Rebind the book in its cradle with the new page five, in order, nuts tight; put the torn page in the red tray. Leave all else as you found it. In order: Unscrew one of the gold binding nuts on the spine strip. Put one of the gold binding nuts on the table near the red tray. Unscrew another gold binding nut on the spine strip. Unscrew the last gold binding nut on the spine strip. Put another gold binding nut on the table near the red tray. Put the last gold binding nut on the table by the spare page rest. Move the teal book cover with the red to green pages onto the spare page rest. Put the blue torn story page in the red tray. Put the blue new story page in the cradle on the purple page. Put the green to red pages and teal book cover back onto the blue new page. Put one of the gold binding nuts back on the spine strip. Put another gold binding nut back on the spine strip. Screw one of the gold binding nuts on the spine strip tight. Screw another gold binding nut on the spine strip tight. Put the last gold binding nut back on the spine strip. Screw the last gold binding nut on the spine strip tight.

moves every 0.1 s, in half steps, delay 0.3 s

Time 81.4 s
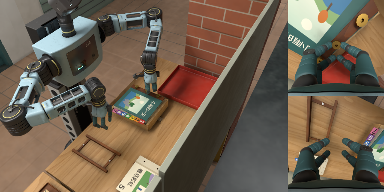C545 R442724428500600500525500597030t519477631i519523631m481523631r481476631e374672393 L497740496500600500474500596016t519517631i519485631m481495628r481508628e504673572

L477498508500358500500
L476498502500358500500
L477498498501358502500e502498493
L477498492501360502500e503496489
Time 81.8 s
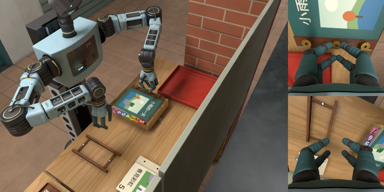C545 R442724428500600500525500597030t519477631i519523631m481523631r481476631e374673393 L494740500500600500409500541015t519516630i519485631m481495628r481507628e504673575

L480498487500360500500
L483498484500358500500
L487498481500358500500
L492498479500358500500
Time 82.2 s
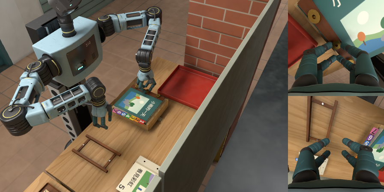C545 R442724428500600500525500597030t519477631i519523631m481523631r481476631e374672393 L490740500500600500411500454015t519516630i519485631m481495628r481507628e504673574

L496498478500358500500e503498474
L501498479500358500500e502496479
L507498479500358500500
L512498482500360500500
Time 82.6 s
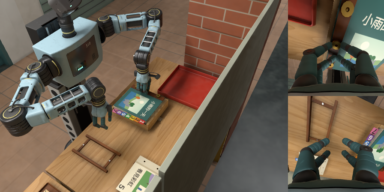C545 R442724428500600500525500597030t519477631i519523631m481523631r481476631e374672393 L488740496500600500480500402015t519516630i519485631m481495628r481507628e505674570

L517498485500360500500
L518498489499358498500
L521498494499358498500
L522498498500358500500e501498498
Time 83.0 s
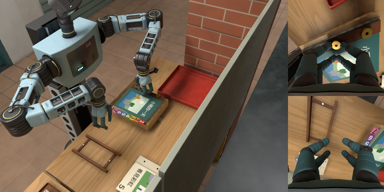C545 R442724428500600500525500597030t519477631i519523631m481523631r481476631e374673393 L489740492499600500564500423015t519516630i519485631m481495628r481507628e505674566

L522498504500360500500e500496506
L521498509500360500500e500498506
L518498514502360499500e499504513
L515498517500366500500e498498517
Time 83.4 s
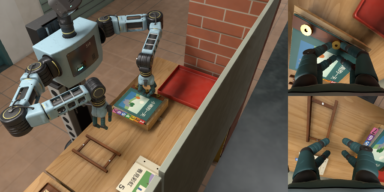C545 R442724428500600500525500597030t519477631i519523631m481523631r481476631e374671393 L493740490500600500599500513015t519516630i519485631m481495628r481507628e505674566

L508498514500408500500
L503498510500456500500
hold
hold
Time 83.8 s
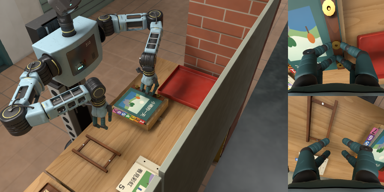C545 R442724428500600500525500597030t519477631i519523631m481523631r481476631e374672393 L496740492500600500555500584015t519516630i519485631m481495628r481507628e505674568

L499498502
Lt500493498i500513495m500506497r500494497
Lt500498499i500504498m500502499r500498499
L498496501500504500500t500501500i500499500m500499500r500501500
L498496499500514500500t500503500i500497500m500497500r500503500
L495494497500530500500t500505500i500495500m500495500r500505500
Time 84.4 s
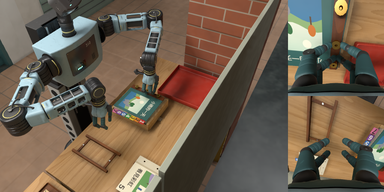C545 R442724428500600500525500597030t519477631i519523631m481523631r481476631e374672393 L497740493500600500546500589016t519516630i519484631m481495628r481507628e505674568

L492496494500568500500t500509500i500491500m500485502r500513501
L487498489500606500500t500506501i500493500m500484503r500513502
L483500490500628500500t500503501i500496500m500487502r500511502
L479498493500636500500
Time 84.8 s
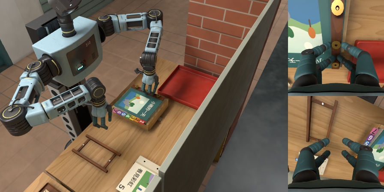C545 R442724428500600500525500597030t519477631i519523631m481523631r481476631e374672393 L496739492500600500557500582024t519521630i519480631m481491628r481511629e505674568

L477498498500638500500m500496501e501498487
L475498501500638500500e500492494
L477500506498638501500r500501500
L478500512498638501500m500499500
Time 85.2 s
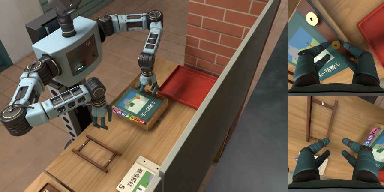C545 R442724428500600500525500597030t519477631i519523631m481523631r481476631e374672393 L493739491500600500599500517034t519525631i519475631m481477631r481523631e505675566

L481498515500638500500r500501500
L484500519499638498500
L489500522499638498500e499496519
L494500524500638500500e498492521
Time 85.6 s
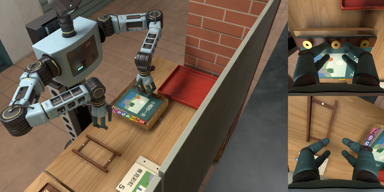C545 R442724428500600500525500597030t519477631i519523631m481523631r481476631e374672393 L489739492500600500576500435034t519525631i519475631m481475631r481524631e505674566

L498498523500638500500
L504498522500638500500
L508498521500638500500
L512500520500638500500e497498519
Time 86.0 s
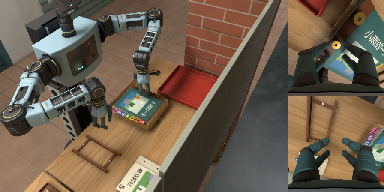C545 R442724428500600500525500597030t519477631i519523631m481523631r481476631e374672393 L488739495500600500499500400034t519525631i519475631m481475631r481525631e505673568

L517500516500638500500e497498513
L518500512500638500500e498496515
L521500507500638500500e499498511
L519500503500638500500t500499500i500501500m500501500e499498504
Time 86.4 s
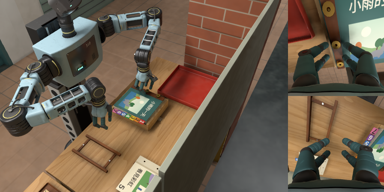C545 R442724428500600500525500597030t519477631i519523631m481523631r481476631e374672393 L489739499500600500422500437034t519525631i519475631m481475631r481525631e504674573

L520498497500638500500t500495499i500506499m500506499r500494499
L519500493500638500500t500499500i500501500m500501500r500500501
L517500487500640500500t500495499i500506499m500507499r500494499
L512502484498640501500t500495500i500505500m500505500r500496500
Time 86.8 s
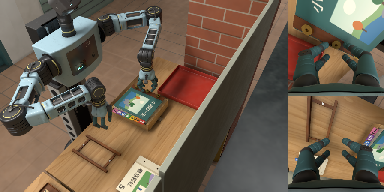C545 R442724428500600500525500597030t519477631i519523631m481523631r481476631e374672393 L493739500500600500402500519033t519525631i519475631m481475631r481525631e504673575

L510502483498638499500t500498500i500501500m500501500r500498500e503500481
L505502482498630499500t500496499i500506498m500506498r500493498e503496481
L501500487499590498500t500496500i500504500m500504500r500496500
L498500494500544500500i500503501r500497501
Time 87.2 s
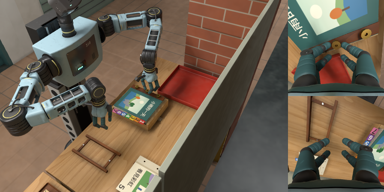C545 R442724428500600500525500597030t519477631i519523631m481523631r481476631e374672393 L496740497499600500452499588022t519519631i519481630m481481631r481520630e504674573

Lt500502500i500497501m500502501r500498501
Lt500502500m500503501r500497501
Lt500497499i500504499m500502499r500498499
L499500502500494500500t500492498i500511497m500507497r500492497
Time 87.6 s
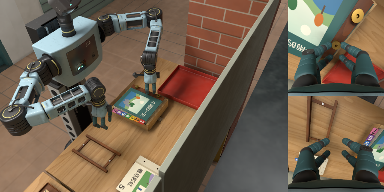C545 R442724428500600500525500597030t519477631i519523631m481523631r481476631e374672393 L497740495500600500501500600019t519517631i519483631m481485630r481516631e505673570

L498498509500454500500t500488496i500517494m500512494r500487494
L496498516500408500500t500489496i500516494m500512495r500488495
L491498521500374500500t500489496
L487498520500362500500e496496518
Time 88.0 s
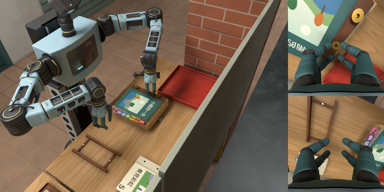C545 R442724428500600500525500597030t519477631i519523631m481523631r481476631e374672393 L497740495500600500498500600017t519517631i519484630m481490629r481511629e505673570

L482498517500358500500
L479498514500358500500
L477498508501358502500
L476498504501360502500
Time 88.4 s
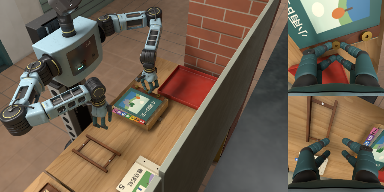C545 R442724428500600500525500597030t519477631i519523631m481523631r481476631e374672393 L496740498500600500429500570015t519516630i519485630m481494627r481506628e504673573

L477498498501358502500
L478498494500358500500e503498487
L478498489500358500500e503496481
L482498486500358500500e504498476
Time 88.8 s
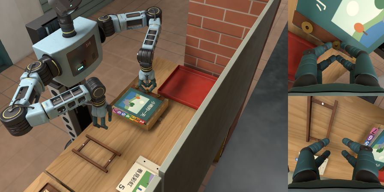C545 R442724428500600500525500597030t519477631i519523631m481523631r481476631e374672393 L492740500500600500401500489015t519516630i519485631m481494627r481506628e504674575

L487498483500358500500e503500474
L490498480500358500500e503500474
L496498478500360500500e503504474
L501498479500360500500e502502479
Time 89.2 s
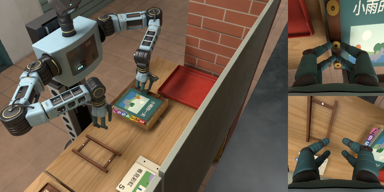C545 R442724428500600500525500597030t519477631i519523631m481523631r481476631e374671393 L488740497500600500457500410015t519516630i519484631m481494627r481506628e504674571

L505498480500358500500
L509498481500358500500
L515498486500358500500
L518498489500360500500
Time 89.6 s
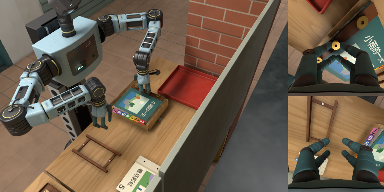C545 R442724428500600500525500597030t519477631i519523631m481523631r481476631e374672393 L488740493500600500543500410015t519516630i519484631m481494627r481506628e505674567

L519498495500360500500e500500494
L520498499500360500500e499494498
L521498502499358498500
L521498507500358500500
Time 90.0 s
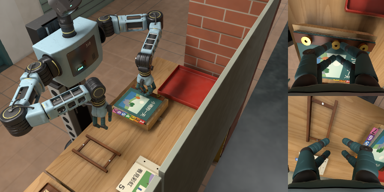C545 R442724428500600500525500597030t519477631i519523631m481523631r481476631e374672393 L491740491500600500594500467015t519515630i519484631m481494627r481506628e505675565

L518498512500358500500
L515498517500364500500
L509498512502404499500
L504498507502452499500i499517493
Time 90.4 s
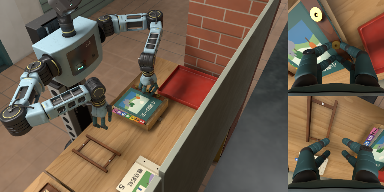C545 R442724428500600500525500597030t519477631i519523631m481523631r481476631e374672393 L495740491500600500585500553015t519516630i519484631m481494627r481506628e505674566

hold
hold
L498498501
Lt500492498i500513495m500505498r500495498
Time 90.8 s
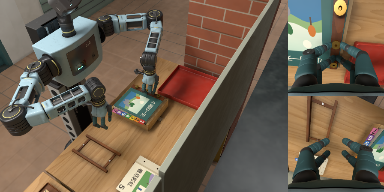C545 R442724428500600500525500597030t519477631i519523631m481523631r481476631e374672393 L497740493500600500546500589015t519515630i519484631m481494627r481506628e505675568

Lt500497499i500505498m500502499r500498499
L498498501500502500500t500501500i500499500m500499500r500501500
L498496499500512500500t500503500i500497500m500497500r500503500
L495494497500528500500t500504500i500495500m500495500r500505500
L492494494498564501500t500509500i500491500m500487502r500513502
L487498489498602501500t500507500i500494500m500486503r500514503e501496489
L483500490500628500500t500503500i500496500m500488502r500512502e502496483
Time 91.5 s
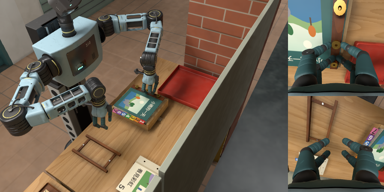C545 R442724428500600500525500597030t519477631i519523631m481523631r481476631e374672393 L496739493500600501550500587020t519518631i519482631m481492628r481508628e505675568

L479500491499636498500r500507501e501496481
L477498498499638498500m500496501r500504501e501500487
Re500496500 L476498502500638500500e500498494
L477500508500638500500m500498501e499498498
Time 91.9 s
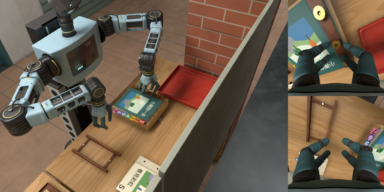C545 R442724428500600500525500597030t519477631i519523631m481523631r481476631e374672393 L494739491500600500595500530034t519525631i519475631m481478630r481523630e505674565

L478500510500638500500t500501500e500496506
L481498515500638500500
L484498519500638500500
L489498522500638500500
